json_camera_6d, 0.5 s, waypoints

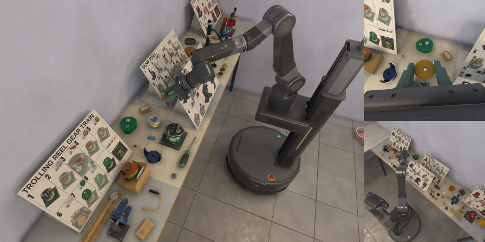R -73 -116 1072, -73 36 58, 5 -82 57, 40. Base. Camera 1822, 0 -64 -77
{"arm": {"position": [-0.073, -0.116, 1.072], "rotation": [-0.678, -0.447, -0.584, 0.050, -0.820, 0.570], "gripper": 0.040}, "base": [0.000, 0.000, 0.000]}

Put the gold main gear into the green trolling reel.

{"arm": {"position": [-0.016, 0.008, 1.126], "rotation": [-0.717, -0.475, -0.510, 0.061, -0.772, 0.633], "gripper": 0.030}, "base": [0.000, 0.000, 0.000]}
